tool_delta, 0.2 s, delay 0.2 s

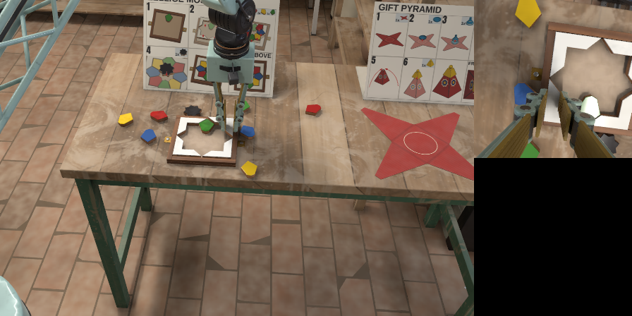R 1 860 1013, 0 100 0, -100 0 5, 21. Base. Camera 909, 2 70 71, 100 -3 0

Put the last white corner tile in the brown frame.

R500500507500500500479 B500500500
